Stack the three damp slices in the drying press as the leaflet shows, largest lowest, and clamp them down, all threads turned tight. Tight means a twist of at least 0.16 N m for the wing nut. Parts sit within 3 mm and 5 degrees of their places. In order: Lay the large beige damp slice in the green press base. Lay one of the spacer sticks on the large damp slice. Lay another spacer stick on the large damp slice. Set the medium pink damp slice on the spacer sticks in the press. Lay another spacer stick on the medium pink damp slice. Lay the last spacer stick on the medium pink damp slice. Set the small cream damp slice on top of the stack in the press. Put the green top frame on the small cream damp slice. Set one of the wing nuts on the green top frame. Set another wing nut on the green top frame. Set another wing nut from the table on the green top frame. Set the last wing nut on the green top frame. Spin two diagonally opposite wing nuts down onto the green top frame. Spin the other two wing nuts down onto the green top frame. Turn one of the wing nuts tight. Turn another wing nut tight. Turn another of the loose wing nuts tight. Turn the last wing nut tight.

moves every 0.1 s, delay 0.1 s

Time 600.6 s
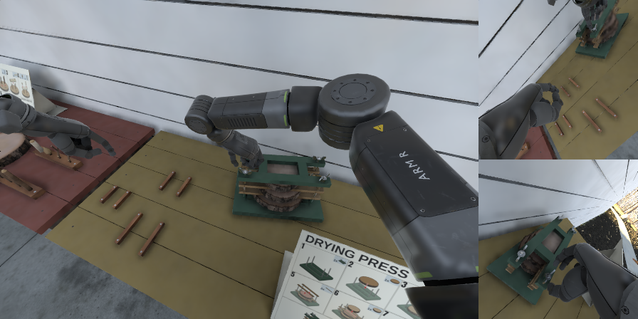C547 R508614346500600500600500505034t516521624i524571625m505571624r490540566l479539559e551545314 L408588322489598482448479417000t533422594i528390621m505460564r490463559l478463555e376522239

hold
R501495498
R501488498
R501481499
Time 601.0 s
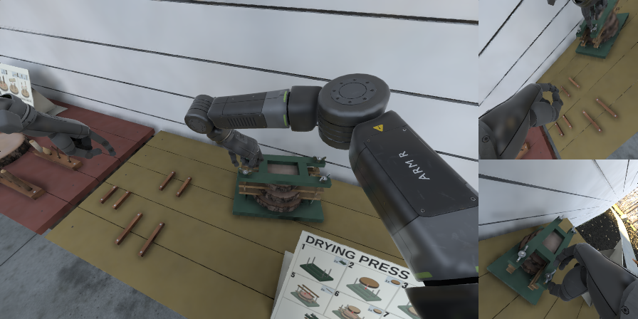C547 R508614346500600500600500505033t515523624i524571625m506571625r490540566l479539559e551545313 L408588322489598482448479417000t533422594i528390621m505460564r490463559l478463555e376522239

R502475499e497482498
R502475500e498478496
R501477499e497480496
R501484499e497487497
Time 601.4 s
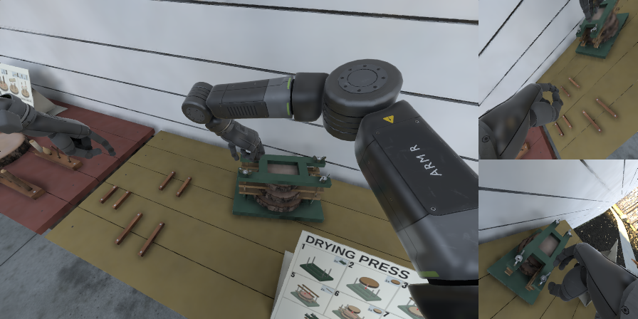C547 R508605346500600500600500505033t515523624i524571625m506571625r490540566l479539559e551539313 L408588322489598482448479417000t533422594i528390621m505460564r490463559l478463555e376522239

R501491499e498496499
Re498500500
hold
hold
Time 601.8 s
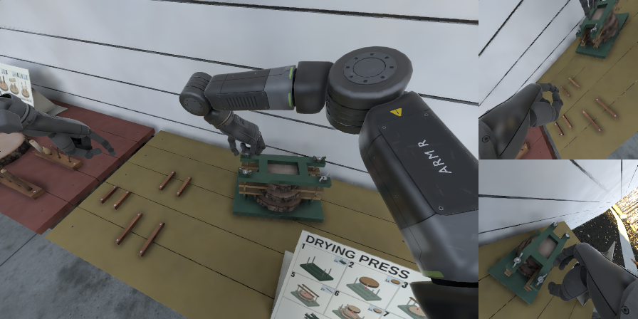C547 R508601346500600500600500505033t515523624i524571625m506571625r490540566l479539559e551536312 L408587322489598482448479417000t533422594i528390621m505460564r490463559l478463555e376522239

B500501499
B497505491
B492513477
B487523460
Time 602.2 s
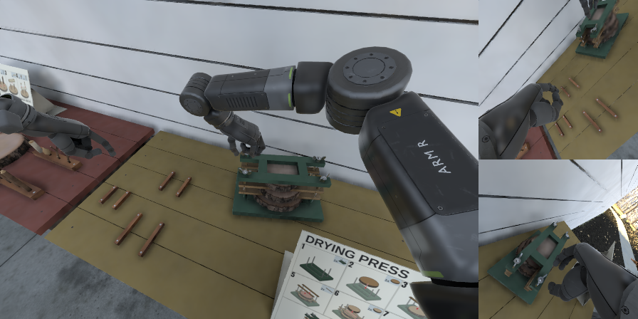C547 R508601346500600500600500505033t515523624i524571625m506571625r490540566l479539559e550536312 L408588322489598482448479417000t533422594i528390621m505460564r490463559l478463555e375522239

B483531446
B480537437
B478541431
B478542430
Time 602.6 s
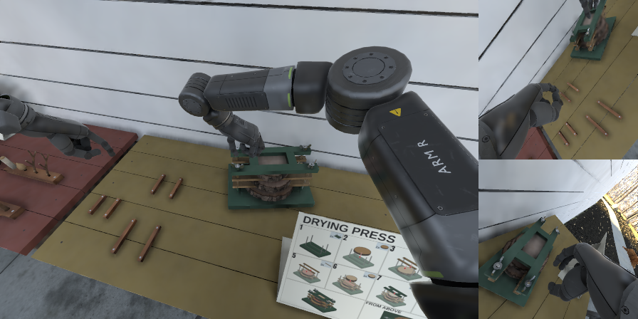C547 R507601346500600500600500505033t515523624i524571625m506571625r490540566l479539559e550535312 L407587322489598482448479417000t533422594i528390621m505460564r490463559l478463555e374522238

B480538435
B483533443
B486526454
B490518469
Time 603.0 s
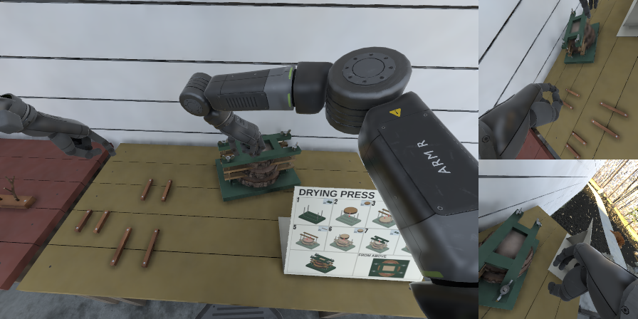C547 R508601347500600500600500505033t515523624i524571625m506571625r490540566l479539559e552536313 L408588322489598482448479417000t533422594i528390621m505460564r490463559l478463555e377522240

B496508487
hold
hold
hold
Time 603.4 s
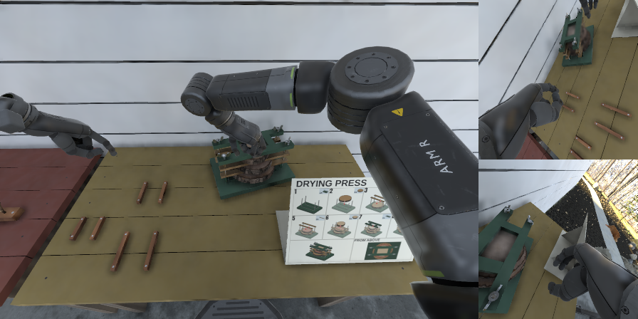C547 R509601347500600500600500505033t515523624i524571625m506571625r490540566l479539559e552536313 L409588322489598482448479417000t533422594i528390621m505460564r490463559l478463555e377521240

hold
hold
hold
hold
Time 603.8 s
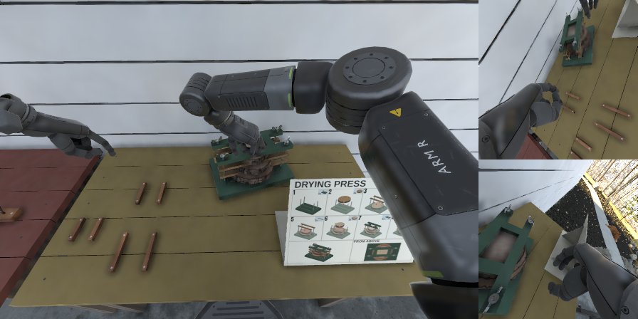C547 R508601346500600500600500505033t515523624i524571625m506571625r490540566l479539559e550536312 L408588322489598482448479417000t533422594i528390621m505460564r490463559l478463555e375522239

hold
hold
R504500501500496500500t500494500i500506500m500506500
R506500503500491500500t500492500i500508500m500508500e504491498
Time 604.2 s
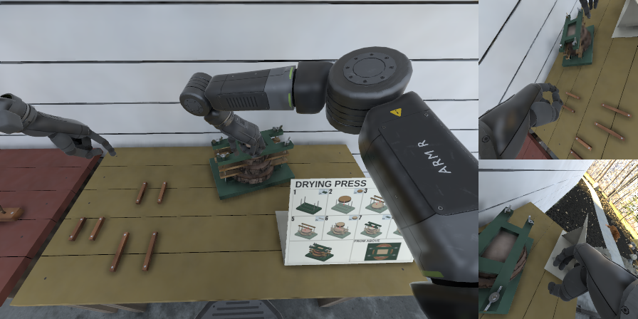C547 R508601347500600500600500505033t515523624i524571625m506571625r490540566l479539559e551536312 L408588322489598482448479417000t533422594i528390621m505460564r490463559l478463555e376522239

R510501507500484500500e508485497
R514501510500478500500e515487498
R518503514500472500500
R521504516500469500500
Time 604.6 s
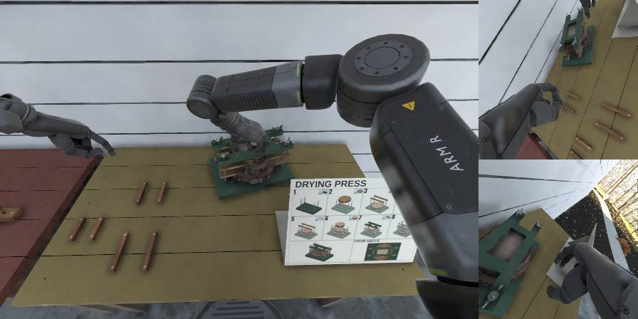C547 R511602350500600500597500525048t515515624i524578625m506579625r490540566l479539559e555531311 L408588322489598482448479417000t533422594i528390621m505460564r490463559l478463555e376522239

R522504517501467501500
R522504517501466501500
R521504516500466500500
R521504516500467500500
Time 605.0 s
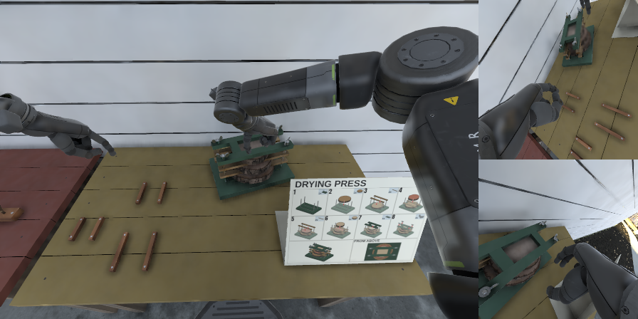C547 R519604357500600500577500564049t515515624i524579625m506579625r490540566l479539559e569530311 L408588322489598482448479417000t533422594i528390621m505460564r490463559l478463555e375522239

R520504517500467500500
R521504517501467500500e539502490
R522504517501466500500e538502488
R522503517500466501500
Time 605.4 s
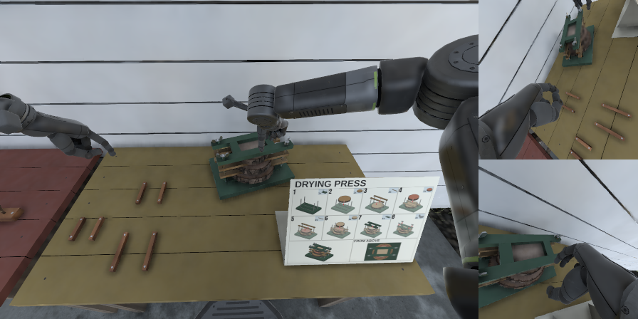C547 R527606364500600500540500592049t515515624i524579625m506579625r490540566l479539559e584531308 L408588322489598482448479417000t533422594i528390621m505460564r490463559l478463555e375522239

R521504517500467501500
R521504517501467500500
R521504516501466500500
R521504516500466500500
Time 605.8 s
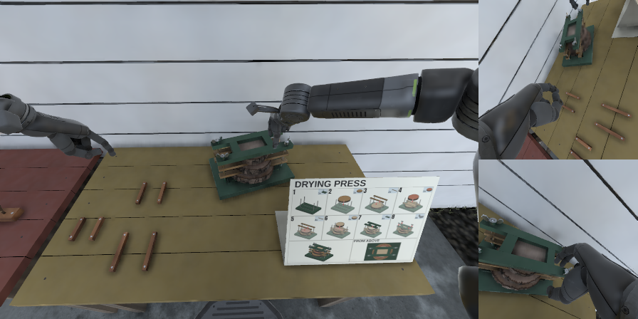C547 R534608371500600500495500600049t515515624i524579625m506579625r490540566l479539559e598534303 L408588322489598482448479417000t533422594i528390621m505460564r490463559l478463555e375522239

R520504516500468500500
R519504516501470500500
R518503516501471501500
R518503515501470500500e504536502
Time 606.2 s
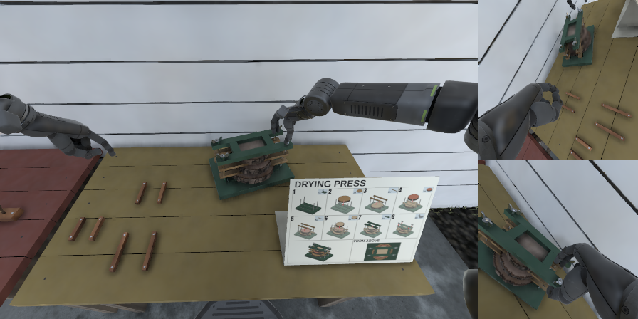C547 R542610378500600500453500588049t515515624i524579625m506579625r490540566l479539559e605540301 L408588322489598482448479417000t533422594i528390621m505460564r490463559l478463555e375522239

R518504513500470500500e498537505
R516506511500472500500
R512506508501475500500
R507505505501481500500
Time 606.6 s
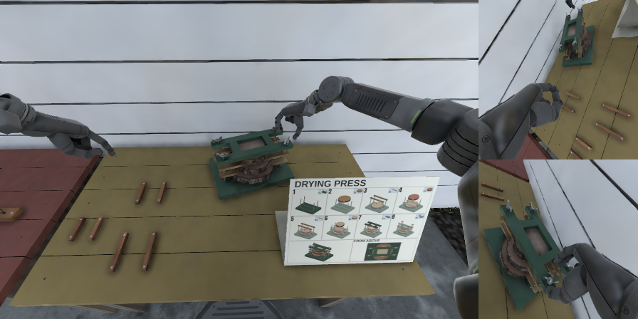C547 R548612384500600499423500563049t515515624i524579625m506579625r490540566l479539559e604553302 L408587322489598482448479417000t533422594i528390621m505460564r490463559l478463555e375522239

R503504502501488500500
R501502500
hold
hold
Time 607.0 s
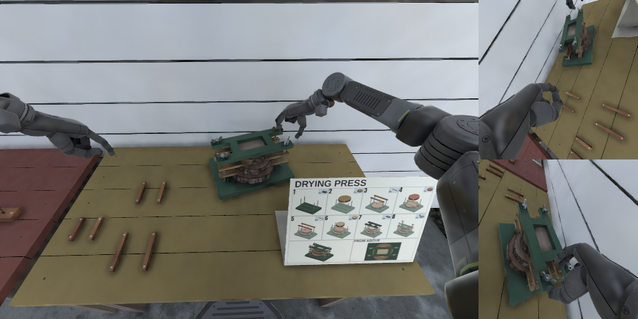C547 R550614386499600500412499548049t515515624i524579625m506579625r490540566l479539559e600557304 L408587322489598482448479417000t533422594i528390621m505460564r490463559l478463555e375522239

R501506498500501499500t500506500i500495500m500496500
R501514498
R501518498500502500500i500495500m500496500
R501516499500502500500t500504500i500495500m500496500
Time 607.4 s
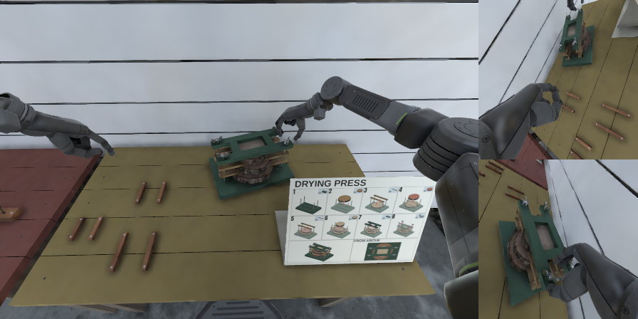C547 R550617385500600500413500549040t515519624i524574625m506575625r490540566l479539559e600559305 L408587322489598482448479417000t533422594i528390621m505460564r490463559l478463555e375522239

R501512499500502500500t500504500i500495500m500496500
R500510499i500495500m500496500
R500507499500501500500t500504500i500495500m500496500
R500504499t500504500i500495500m500496500
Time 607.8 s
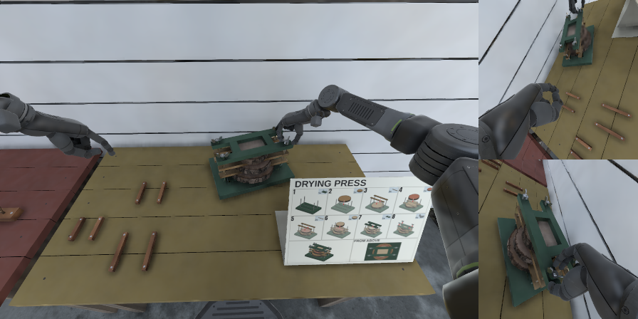C547 R550623385500600500414500551031t515523624i524568625m506571625r490540566l479539559e600561304 L408587322489598482448479417000t533422594i528390621m505460564r490463559l478463555e375522239

Rt500504500i500495500m500496500
Rt500504500i500495500m500496500
R501499499t500504500i500495500m500496500
Rt499504500i500495500m500496500
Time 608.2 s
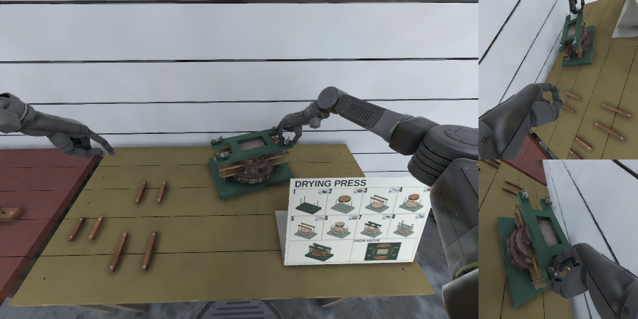C547 R550623385500600500414500551021t516528624i524562625m506566625r490540566l479539559e600562304 L408587322489598482448479417000t533422594i528390621m505460564r490463559l478463555e375522239

Rt499504500i500495500m500496500
Rt500505500i500495500m500496501
Rt500505500i499500500m500496501
Rt500500499m500495500
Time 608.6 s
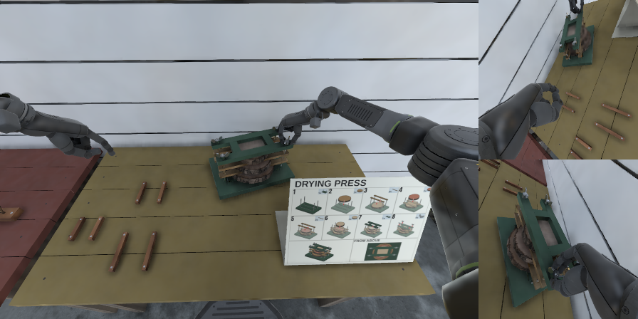C547 R550623385500600500414500551013t515532625i525559626m506561625r490540566l479539559e600562304 L408587322489598482448479417000t533422594i528390621m505460564r490463559l478463555e375522239

Rt500499499m500494499
Rt501509498i499494498m500496498
Rt503524492i498487495m500491495r500500498l500501498
R501499498500507500500t503529490i498485495m499489494r500500497l501500497
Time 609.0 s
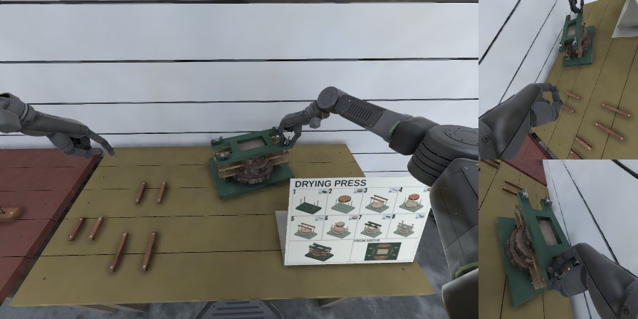C547 R550623385500600500414500551011t515532624i524559626m506558625r490540566l479539559e600562304 L408587322489598482448479417000t533422594i528390621m505460564r490463559l478463555e375522239

R501499498500518500500t504531487i497484494m499487493l501501497e510487496
R501498498500528500500r500500497l501501497
R500499498500532500500t507532485i496482492m500487493r500500497e508471497
R500499498501533500500t508536481i496479490m499484491l500500498
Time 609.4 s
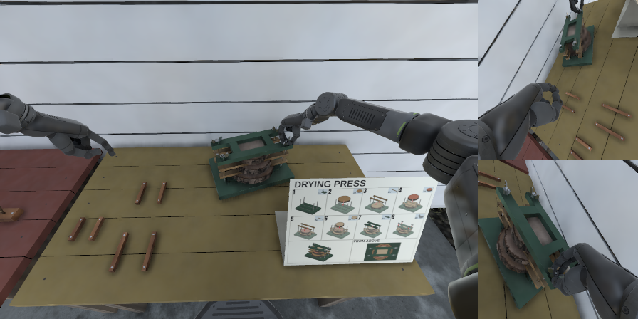C547 R550624385500600500430501572007t512536624i524559626m506557625r490540562l479540556e603558303 L408587322489598482448479417000t533422594i528390621m505460564r490463559l478463555e375522239

R500499498500533500500t509538479i495478489m499483490r500500497l500500498
R500499498500532500500t510537480i493480491l500500498e495486503 L500498499
R500498499500533500500t511535481i491484492m503484491r500501497l500501498e497501502
R500498499500537500500t512536480i491483492m499482490l500501498
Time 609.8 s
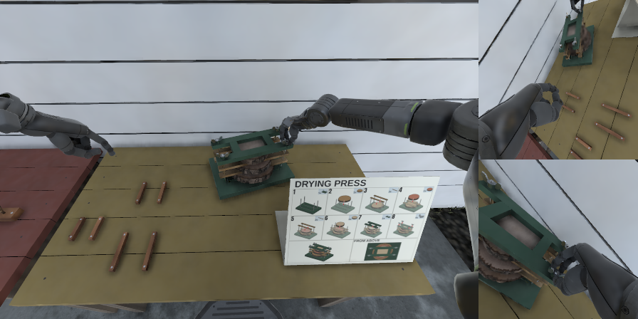C547 R550624385501600500468501595002t510538623i529553624m507558624r490540559l479540553e603548303 L408588322489598482448479417000t533422594i528390621m505460564r490463559l478463555e375522239

R499498499500542500500i491481491r500501498
R498498497500545500500t514534481i496475488l500501499
R498498496500546500500
R499498496500543500500t519534482m495480489r499501499
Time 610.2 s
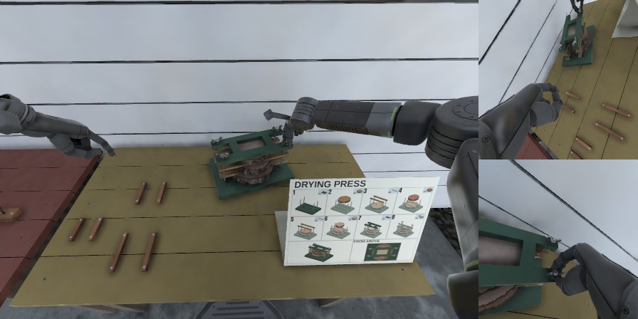C547 R550624385501600500523500597002t506540622i524556625m510558625r490541557l478542551e598549305 L407588322489598482448479417000t533422594i528390621m505460564r490463559l478463555e375522238

R499498495500538500500t514533482i497481491m495482490
R499498495499534500500
R500498494499533500500m500480489r500502499
R500498493498533500500t520528486
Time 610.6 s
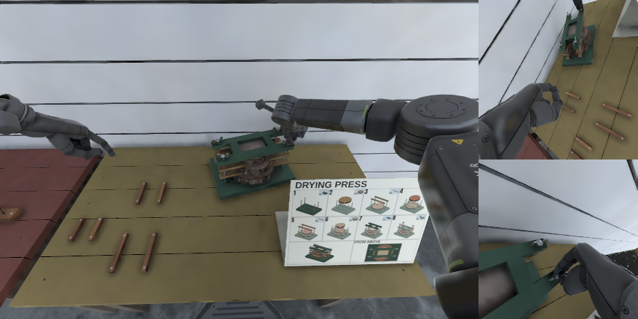C547 R550624385500600501566499575000t497545618i517553623m501559625r490542556l478542551e588551309 L408588321489598482448479417000t533422594i528390621m505460564r490463559l478463555e375522237

R500498493498532500500e465506509
R499498493498523500500t522527486i503488494
R498498493499512500500
Rt522525487i500490495m502479489
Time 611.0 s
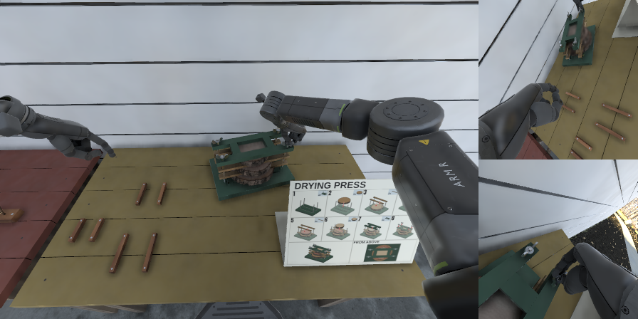C547 R550625385501600501588499548000t496549617i520542619m503559625r490543556l478542551e577554312 L407589321489598482448479417000t533422594i528390621m505460564r490463559l478463555e375522237

Ri499497500
hold
R500499495t518522489i500502502m500478489
R501499495t515508498i502510504m500489494r500499502l500500501
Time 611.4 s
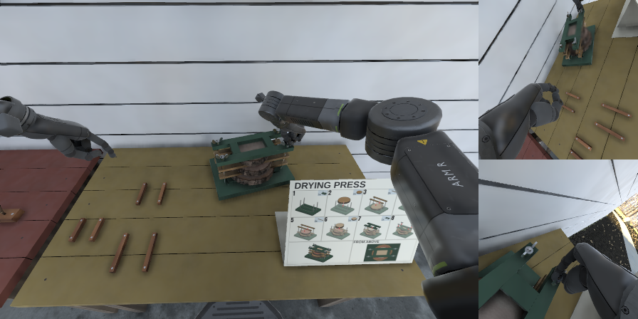C547 R550625385501600502589498546000t496550616i519538618m505560626r490543556l478542551e576554312 L408589321489598482448479417000t533422594i528390621m505460564r490463559l478463555e375522238

Rt516486506i502523506m501504498r500498506l500499504
R501498495t513474508i502527507m501510499r500497509l501498505
R501498496t513470508i503526507m500510499l501498506
R501499497t514472506i504526504m500508499r500499505
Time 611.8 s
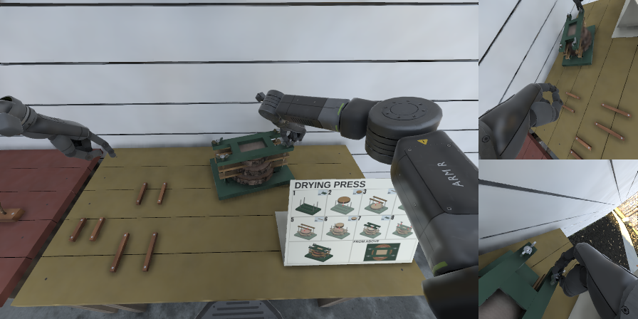C547 R550623385501600502589498546009t502539620i521558623m507568625r490540563l478540556e576554313 L408589322489598482448479417000t533422594i528390621m505460564r490463559l478463555e375522239

R500498498t517480502i502510501m499504499l500499503
R501491499t507497501i501503500
R501483499t501505500i500497500m500499500
R501476498t496511499i499498500m500499500
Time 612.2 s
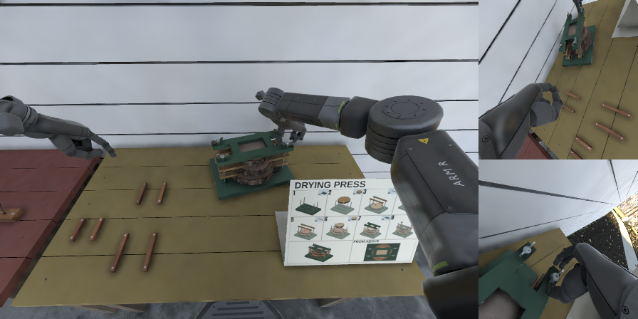C547 R550622385501600500589499546042t519516625i524573625m506574625r490540566l478539559e576554313 L408589322489598482448479417000t533422594i528390621m505460564r490463559l478463555e375522239

R501476498t498518497i499495499m500495499r500501498l501500498
R501486499t501523494i499491498m500491498r500500497
Rt500497501i500501500m500499501r500500501l500500501
Rt499489502i501504501r500500502
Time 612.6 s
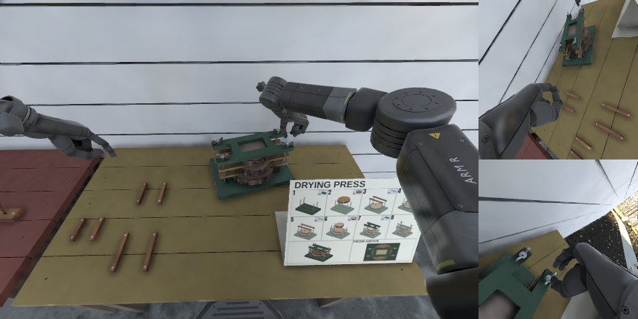C547 R550615385501600500589499546014t516538621i523565624m506567623r490540564l479539558e577550313 L408589322489598482448479417000t533422594i528390621m505460564r490463559l478463555e375522239

R501499499
hold
R504495495500498500500t500492500i500506500m500506500
R507492491500496500500t500488500i500511500m500511500
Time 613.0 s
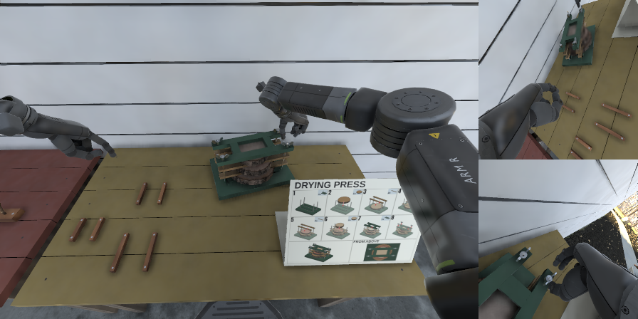C547 R550615384501600500589499546033t515523624i524571626m506571625r490540567l478539560e577550313 L408589322489598482448479417000t533422594i528390621m505460564r490463559l478463555e375522239

R513486484500493500500t500484500i500515500m500515500
R519480478500490501500t500486500i500513500m500513500
R524473471500486501500e548478479
R528469465500484501500e552476472
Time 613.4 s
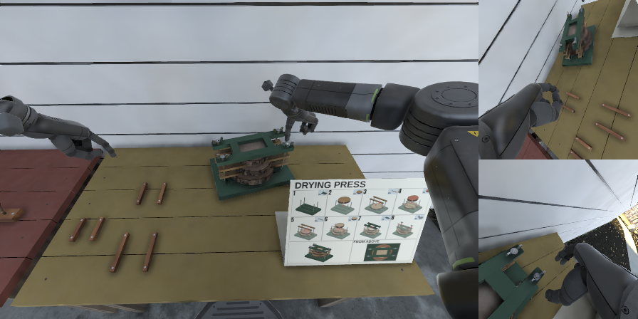C547 R555609378501600500583499556066t515507624i524587626m506587625r490540567l478539560e588546310 L408589322489598482448479417000t533422594i528390621m505460564r490463559l478463555e375522239

R530466461499482500500e553478466
R530465461499482500500e551483462
R526469466500483500500e544489463
R523474471500486500500e537493465
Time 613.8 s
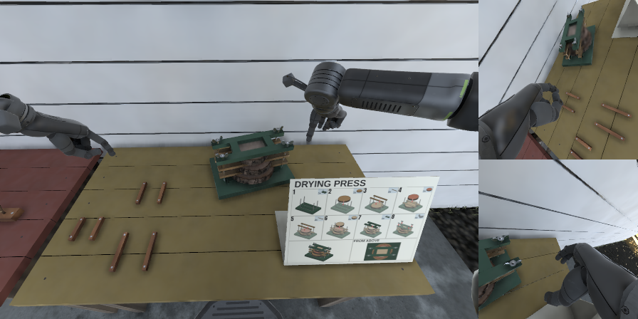C547 R567595364500600500567499574070t515504624i524589626m506589625r490540567l478539560e609536297 L407587322489598482448479417000t533422594i528390621m505460564r490463559l478463555e375522239

R518480478499489500500
R512486484499493500500
R506491491
R502496497500499500500
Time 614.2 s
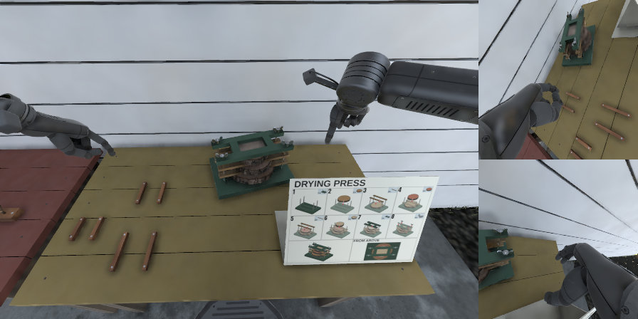C547 R573588356500600500557499582070t515504624i524589626m506589625r490540567l478539560e620534286 L407587322489598482448479417000t533422594i528390621m505460564r490463559l478463555e375522239

R501499500
hold
hold
hold
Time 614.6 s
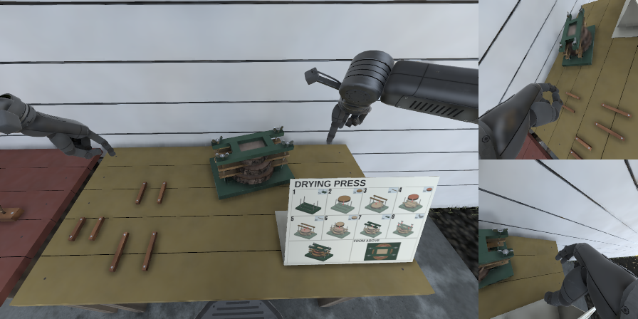C547 R573587356500600500556499583070t515504624i524589626m506589625r490540567l478539560e621534285 L407588322489598482448479417000t533422594i528390621m505460564r490463559l478463555e375522239

hold
hold
hold
hold
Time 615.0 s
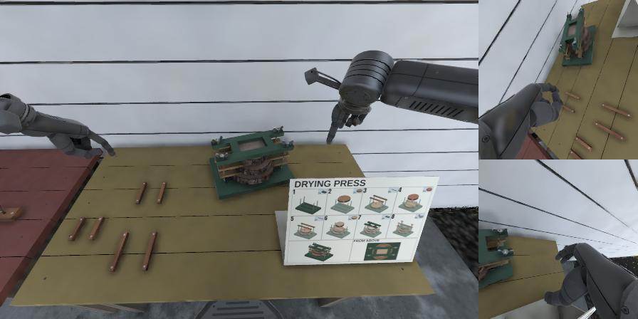C547 R573587356500600500556499583070t515504624i524589626m506589625r490540567l478539560e621534285 L407587322489598482448479417000t533422594i528390621m505460564r490463559l478463555e375522239

hold
hold
hold
hold
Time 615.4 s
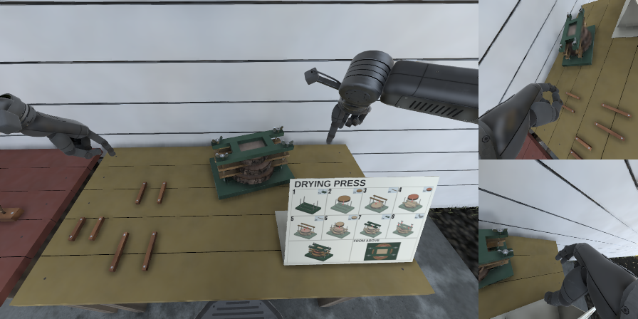C547 R573587356500600500556499583070t515504624i524589626m506589625r490540567l478539560e621534285 L407588322489598482448479417000t533422594i528390621m505460564r490463559l478463555e375522239

done
